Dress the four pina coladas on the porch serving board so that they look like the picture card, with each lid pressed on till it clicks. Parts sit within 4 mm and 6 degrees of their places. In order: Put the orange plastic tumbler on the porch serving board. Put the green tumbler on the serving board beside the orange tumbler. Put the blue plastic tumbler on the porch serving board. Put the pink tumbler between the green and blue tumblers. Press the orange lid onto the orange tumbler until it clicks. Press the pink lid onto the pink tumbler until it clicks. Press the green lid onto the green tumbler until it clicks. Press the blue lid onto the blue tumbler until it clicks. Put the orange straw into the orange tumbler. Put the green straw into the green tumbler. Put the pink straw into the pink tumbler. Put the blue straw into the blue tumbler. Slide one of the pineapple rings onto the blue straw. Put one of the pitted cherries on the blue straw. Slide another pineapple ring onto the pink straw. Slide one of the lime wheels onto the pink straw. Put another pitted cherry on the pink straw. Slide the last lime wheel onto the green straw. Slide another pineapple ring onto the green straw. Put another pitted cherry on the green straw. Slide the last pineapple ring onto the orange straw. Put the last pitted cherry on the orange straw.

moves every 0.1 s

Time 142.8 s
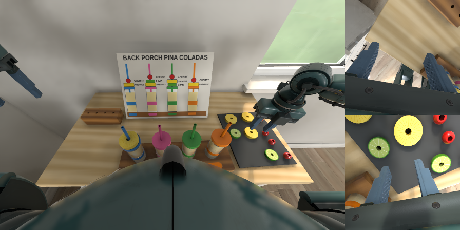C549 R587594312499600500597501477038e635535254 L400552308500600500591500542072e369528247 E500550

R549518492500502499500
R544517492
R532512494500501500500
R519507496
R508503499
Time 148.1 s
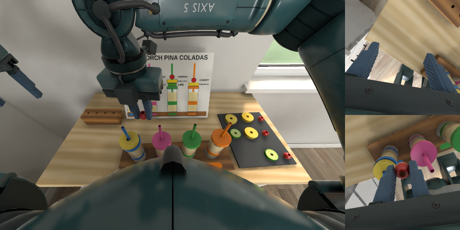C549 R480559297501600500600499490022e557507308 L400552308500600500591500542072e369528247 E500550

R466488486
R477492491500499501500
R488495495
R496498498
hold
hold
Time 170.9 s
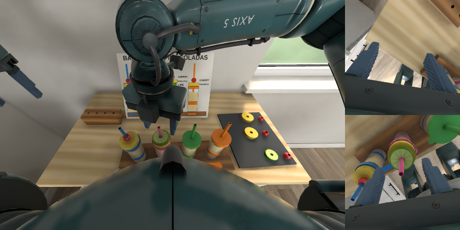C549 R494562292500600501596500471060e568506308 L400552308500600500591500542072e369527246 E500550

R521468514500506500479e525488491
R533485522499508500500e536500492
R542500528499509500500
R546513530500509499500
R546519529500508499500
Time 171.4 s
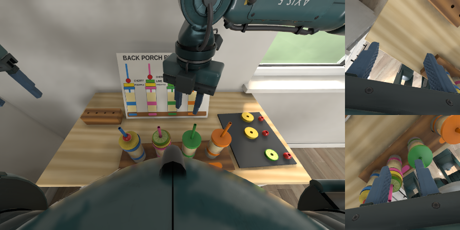C549 R514559305500600500590500457039e587507303 L400552308500600500591500542072e369527246 E500550

R545523526500508500500
R546523524500508500500
R548524520500508499500e539517480
R549524517500508499500e537516477
R549524514500508500500e536517474
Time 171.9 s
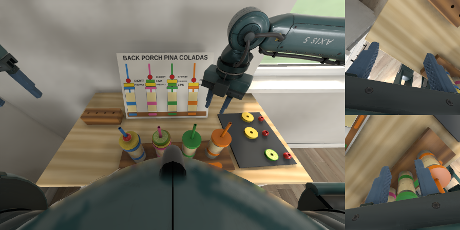C549 R539571317500600499583500444039e609518294 L400552308500600500591500542072e369527246 E500550

R550524512500508500500
R551524509501508499500
R551524507500508499500
R551524504500508500500
R552523502500508500500
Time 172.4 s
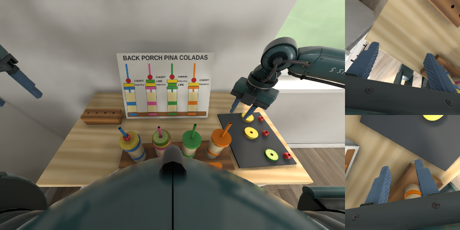C549 R566585321499600500573500432039e625528277 L400552308500600500591500542072e369527246 E500550

R552523500500508499500
R552523499500508499500
R552523497500508500500
R551523495500507500500
R548521494500507500500
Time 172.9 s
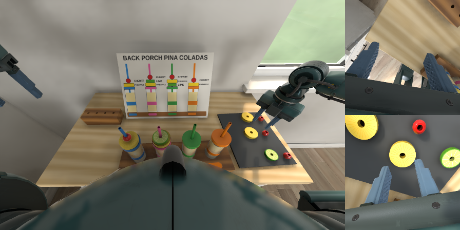C549 R594597320500600500563500422039e634534258 L400552308500600500591500542072e369527246 E500550

R542519494500506500500
R531514496501505499500
R519508497500503499500
R509503499
R503501500500501500500
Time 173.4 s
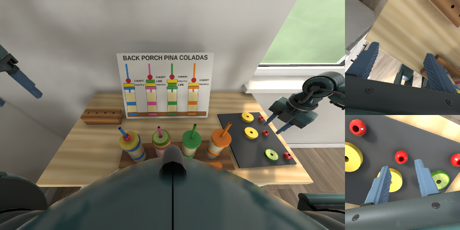C549 R606602319500600500558500419039e636536250 L400552308500600500591500542072e369527246 E500550

hold
hold
R499505500
R499512500
R500520501
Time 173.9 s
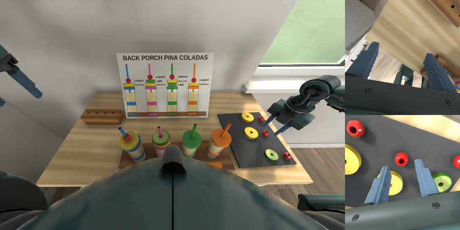C549 R606606319500600500558500418039e636537251 L400552308500600500591500542072e369527246 E500550

R500525501
R500522501
R500515500
R500507500
hold
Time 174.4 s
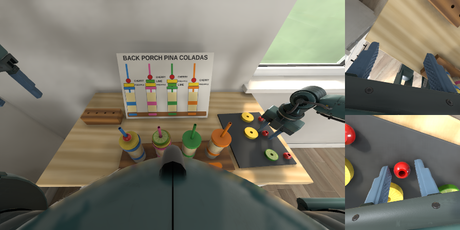C549 R606614319500600500557500418039e636538253 L400552308500600500591500542072e369527246 E500550

hold
R500500500500500500479
hold
hold
hold
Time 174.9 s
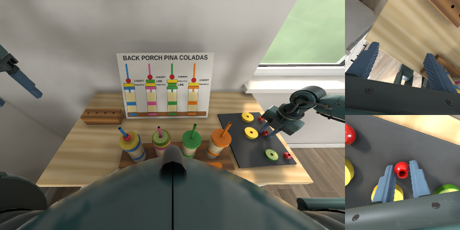C549 R606614319500600500557500418024e636538253 L400552308500600500591500542072e369527246 E500550

R500499500
R500493500500499500494
R498485500
R490475501500497500500e500493501 Le500501500
R480467503500495500500
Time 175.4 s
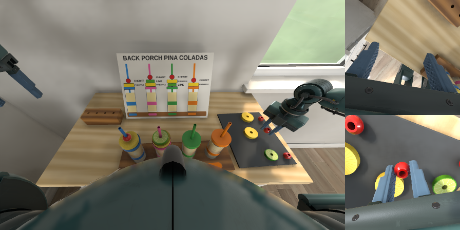C549 R603606320500600500560500420023e636537252 L400552308500600500591500542072e369527246 E500550

R467467506500494500500
R456472507500493500500
R451476507500492500500
R449479506500491500500e488489533
R448480504500491500500
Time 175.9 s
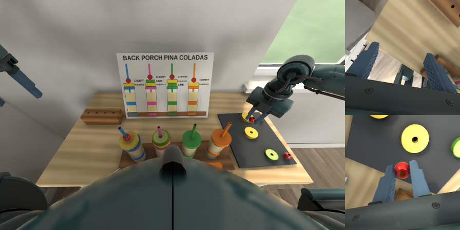C549 R579592322500600500571500430023e632532265 L400552308500600500591500542072e369527246 E500550

R448479501500491500500
R448479498499491501500
R449479496500492501500
R449479494500491500500
R449479491500491500500e472483532
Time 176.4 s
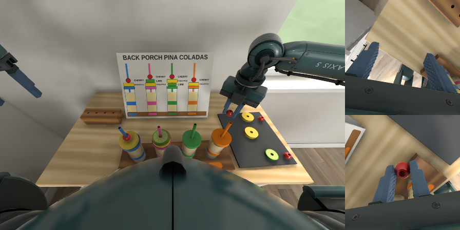C549 R551580320501600500582500443023e620526284 L400552308500600500591500542072e369527246 E500550

R450479489500491500500e471481529
R451478486500491501500
R451479483500491501500
R452479482500491500500
R452479480500491500500
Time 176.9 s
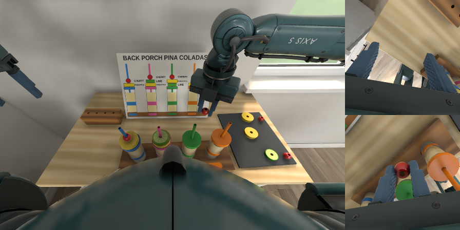C549 R525569311501600500590500457023e602517299 L400552308500600500591500542072e369527246 E500550

R453479478500492501500e459480517
R455479475500492501500e458479513
R456479474500491500500e457481511
R459481475500492500500e459484508
R464484477499493501500e463486504
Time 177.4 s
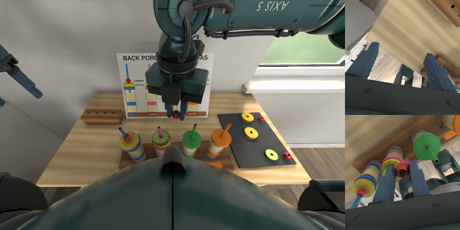C549 R502558297501600500596499471023e579506306 L400552308500600500591500542072e369527246 E500550

R475489483499495501500
R485493489500497501500
R493496495
hold
hold
hold
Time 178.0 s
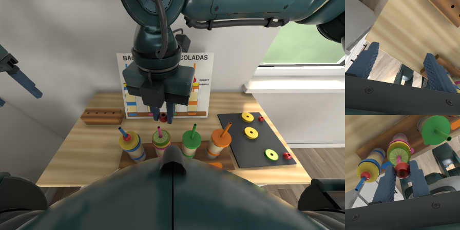C549 R496555293500600500597500475023e571503306 L400552308500600500591500542072e369527246 E500550

R496502498
R492504495
R491506494
R493508495
R496510498
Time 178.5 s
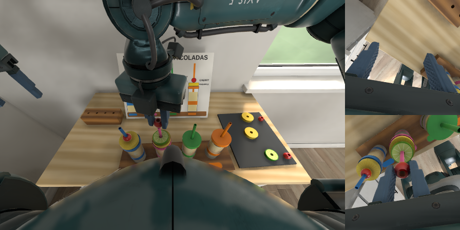C549 R493558291500600500597500475023e567504306 L400552308500600500591500542072e369527246 E500550

R499512500
R501516501
R502519502
R502521502
R500522501
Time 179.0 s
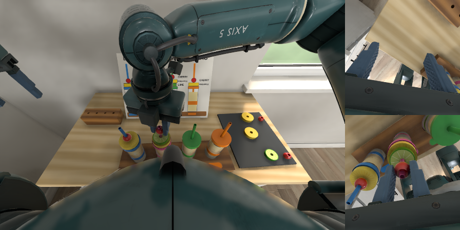C549 R493568292500600500597500475023e567508308 L400552308500600500591500542072e369527246 E500550

R500519500
R500513499
R500506500
hold
hold
R500501500500500499515
